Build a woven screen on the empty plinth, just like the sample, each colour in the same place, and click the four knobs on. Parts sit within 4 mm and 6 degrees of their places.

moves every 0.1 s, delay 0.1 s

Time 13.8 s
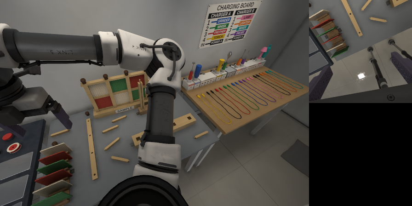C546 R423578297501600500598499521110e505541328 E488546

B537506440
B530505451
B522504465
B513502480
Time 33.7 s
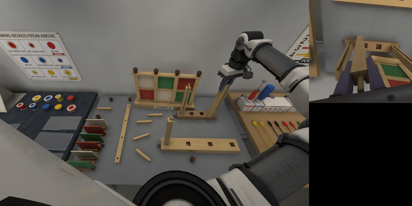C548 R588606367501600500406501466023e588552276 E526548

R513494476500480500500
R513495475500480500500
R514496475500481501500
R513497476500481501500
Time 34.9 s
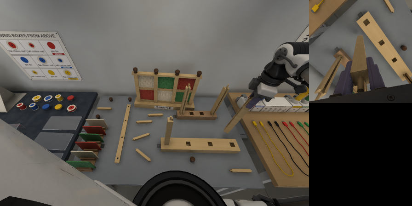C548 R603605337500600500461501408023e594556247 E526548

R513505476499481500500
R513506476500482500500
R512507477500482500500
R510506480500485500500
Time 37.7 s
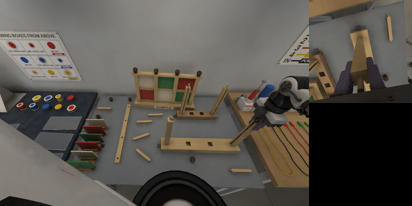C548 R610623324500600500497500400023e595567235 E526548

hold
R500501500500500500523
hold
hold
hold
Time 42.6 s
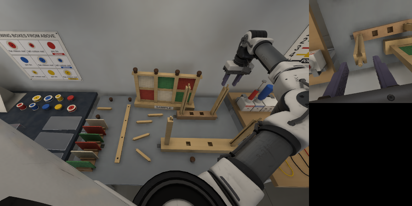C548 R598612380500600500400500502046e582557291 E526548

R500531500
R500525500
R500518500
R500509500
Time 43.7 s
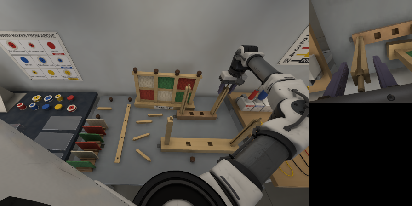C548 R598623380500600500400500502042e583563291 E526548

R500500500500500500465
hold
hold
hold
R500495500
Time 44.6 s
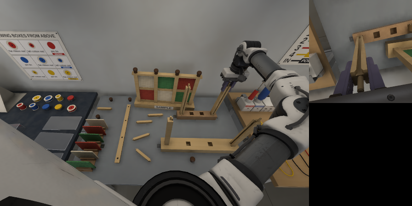C548 R598616380500600500400500502023e582559291 E526548

R498481494500495500500
R496489488500491500500
R494491483500486500500
R492490480500483500500
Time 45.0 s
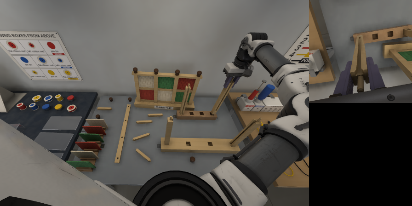C548 R596610376500600500400500491023e584555286 E526548

R492490477500481500500
R492491476500481500500
R492492476500481500500
R492493477500481500500
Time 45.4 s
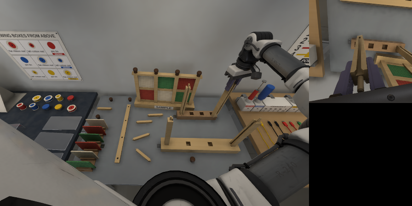C548 R593606367501600501406501465023e587552276 E526548

R492493477499481500500
R492494477499480500500
R491495477500480500500
R492497476500481501500
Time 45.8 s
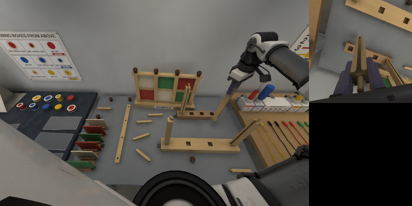C548 R590604357501600500419501441023e590551266 E526548

R492498476500481501500
R492499476499481500500
R491500477500481500500
R491501477500481500500
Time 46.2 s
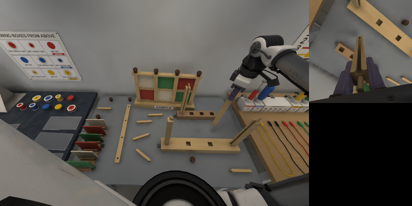C548 R586604348501600500438501422023e592551257 E526548

R492502476500481500500
R492502476499481500500
R492503476499481500500
R492504477500480500500
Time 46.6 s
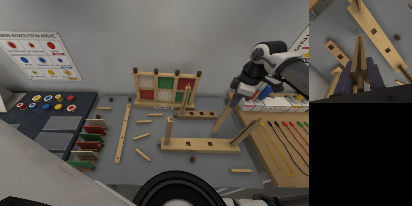C548 R583605338501600500461500408023e593552248 E526548

R492506477500480500500
R492506477500481501500
R492506478499482501500
R493506481500485500500
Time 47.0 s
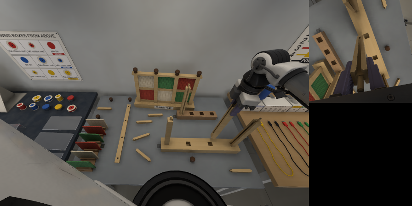C548 R580607329500600500486500401023e594555239 E526548

R495505486500489500500
R497503492500493500500
hold
hold
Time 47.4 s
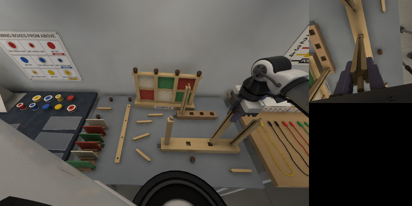C548 R578608325500600500498500400023e594557236 E526548

hold
R500506500
R500513499
R500516499
R500514499
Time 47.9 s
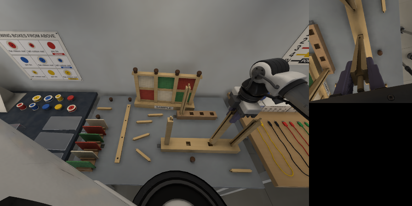C548 R578612325500600500498500400023e594559236 E526548

R500511500
R500511500
R500514500
R500518500
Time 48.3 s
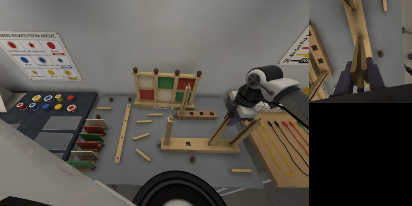C548 R578617325500600500498500400023e595561236 E526548

R500518500
R500516500
R500509500
hold
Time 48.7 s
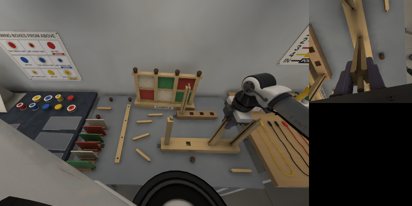C548 R579623325500600500498500400023e595564236 E526548

hold
R500501500500500500523
hold
hold
hold
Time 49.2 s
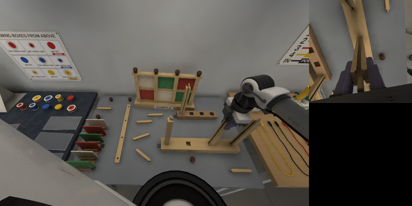C548 R579624325500600500498500400030e595564236 E526548

hold
hold
R500498500
R500490500
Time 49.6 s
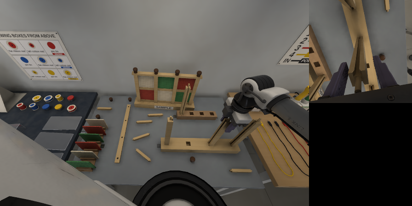C548 R579624325500600500498500400046e595564236 E526548

R500479500
R500465500
R500456501500501500500
R498457504500503500500
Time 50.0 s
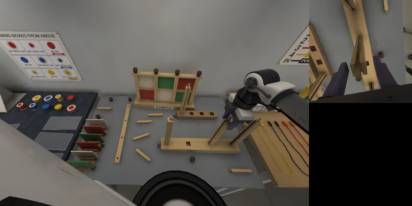C548 R578614325500600500498500400046e594558236 E526548

R495465509500507500500
R491479516500512501500
R488490521499516500500
R486498524499518500500
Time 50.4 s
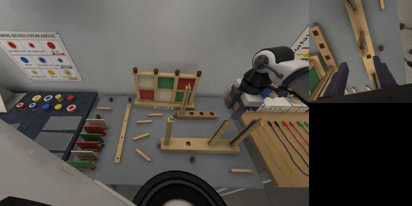C548 R576602329499600500486500401046e593551242 E526548

R486500524500519500500
R486501524501520500500
R485501525501519500500
R485502525500519500500
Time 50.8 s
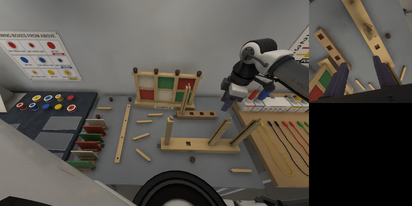C548 R570602339500600500460500408046e591548252 E526548

R486502525500519501500
R486501524500519500500
R486501524500519500500e496501526
R485501524500519500500e497508528
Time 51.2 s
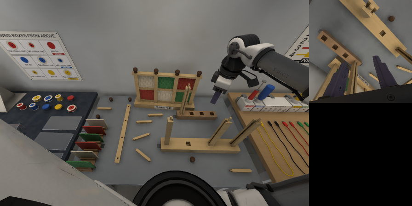C548 R565602349500600500437500422046e589546263 E526548

R486502525500520500500e496508527
R486502525500519500500
R486501525500519500500
R485501524501519500500
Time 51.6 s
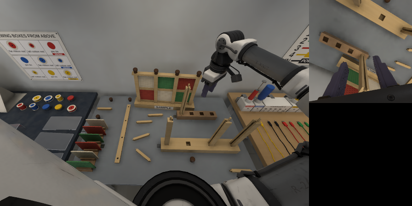C548 R559603359500600499419499441046e587548274 E526548

R485501524501519500500
R485501524500519500500
R486501525500519500500
R486501525500519500500
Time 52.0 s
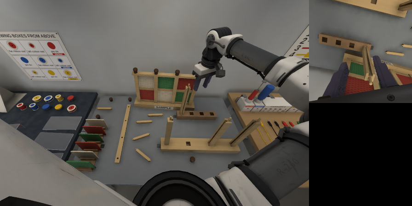C548 R553603369500600500406500465046e582547284 E526548

R486501525500519500500
R486501523500519500500
R487501522500517500500
R490501517501513500500
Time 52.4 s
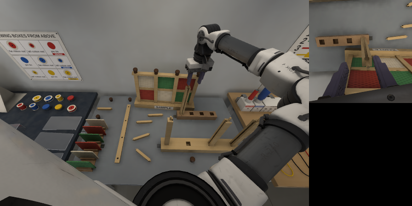C548 R548604378500600500400500491046e576547293 E526548

R493501512501509500500
R497500506500505500500
hold
R500500500
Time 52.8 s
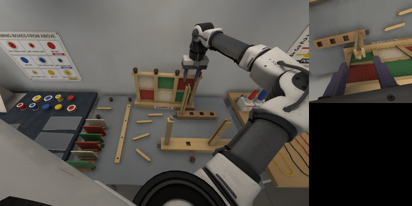C548 R545604382500600500400500502046e574547297 E526548

hold
hold
R500508498500500499500
R500517496
R500527496
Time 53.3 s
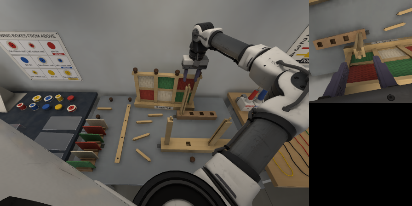C548 R545606382500600500400500502046e575548296 E526548

R501531498
R500533499
R501531500
R500525500
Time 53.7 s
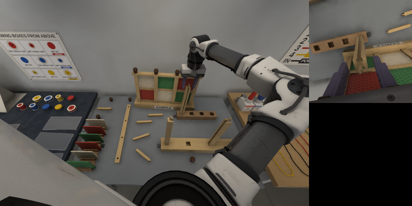C548 R545618381501600500400501502046e577553297 E526548

R500518500
R499510500
hold
R500500500
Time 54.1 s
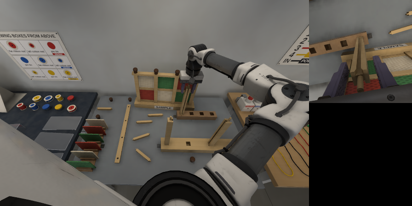C548 R545624381500600500400500502046e577555297 E526548

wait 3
R500500500500500500460
R500500500500500500460
R500500500500500500460
hold
hold
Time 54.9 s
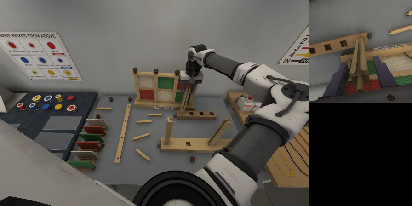C548 R545624381501600500400501502034e577555297 E526548

R500500500500500500466
hold
hold
R500498500
R500491500
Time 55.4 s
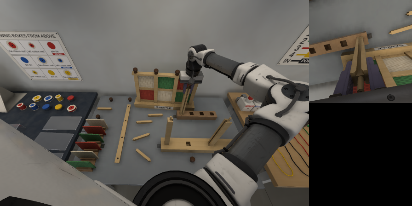C548 R545624381500600500400500502023e577555297 E526548

R500482500
R500473500
R501469499
R502477498500496500500
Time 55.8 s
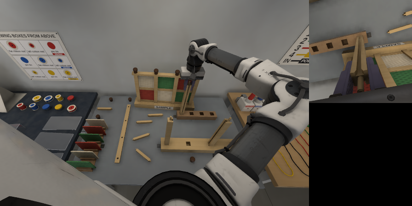C548 R545615381501600500400501502023e576551296 E526548

R502489495500492500500
R503497492500487500500
R504498489500484500500
R504498487500482500500
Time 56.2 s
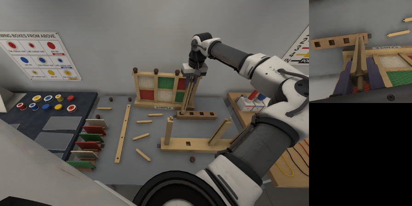C548 R547612378501600500401501487023e578550293 E526548

R504499486500481500500
R504499485500481500500
R504499484500481500500
R503498483500481500500
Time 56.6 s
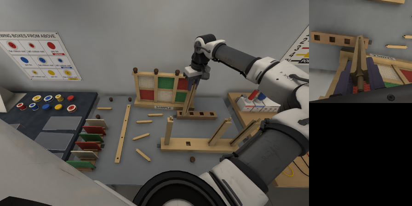C548 R548611372501600500408501461023e581550288 E526548

R503498482500480500500
R503498481500481500500
R502498480500481500500
R502499479499481500500
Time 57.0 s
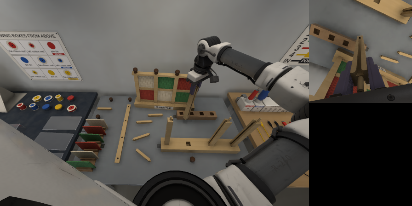C548 R549611365501600501421501438023e585551281 E526548

R501499478499481500500
R501498477500481500500
R500498475500481500500
R500498473500481500500
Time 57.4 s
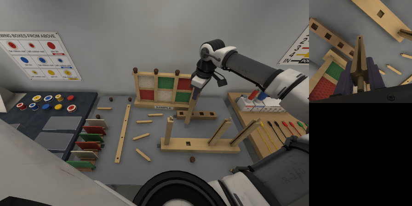C548 R550610355501600501441501419023e588551273 E526548

R499499472499481500500
R499498471500481500500
R498498469500481500500
R498498467500481501500
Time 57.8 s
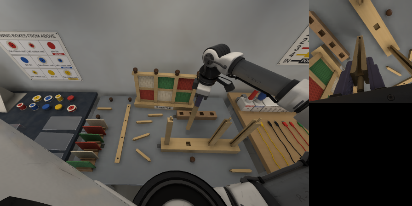C548 R549610344501600501464501407023e591552263 E526548

R497499466499481500500
R497499467499482500500
R497499469499483500500
R497499475500486500500
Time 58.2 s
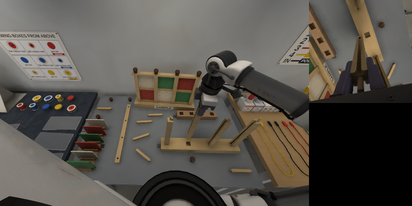C548 R548609331500600500489500401023e593554252 E526548

R498499482500491500500
R499499491500495500500
hold
hold
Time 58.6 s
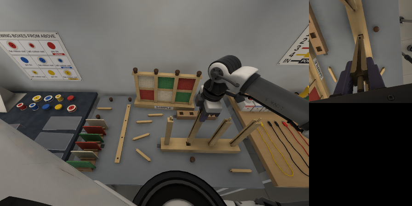C548 R547609326500600500498500400023e594555248 E526548

hold
R500507500
R501513500
R501516499
R501513500
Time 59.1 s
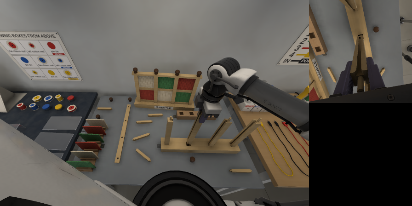C548 R548612326500600500498500400023e594557248 E526548

R500511500
R500511500
R500514500
R500517500
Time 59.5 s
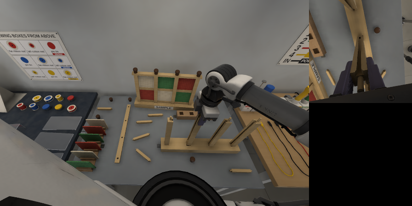C548 R548617326500600500498500400023e595559248 E526548

R500518500
R500516500
R500510500
hold
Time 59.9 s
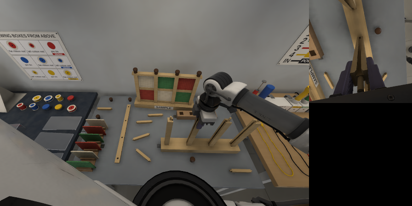C548 R548624326500600500498500400023e595562248 E526548

hold
R500501500500500500514
hold
hold
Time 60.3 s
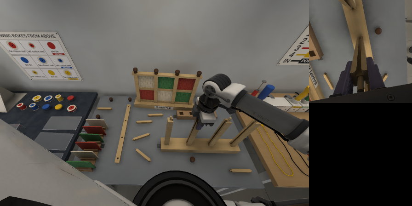C548 R548624326500600500498500400030e595562248 E526548

R500500501
R500498500
R500489500
R500479500
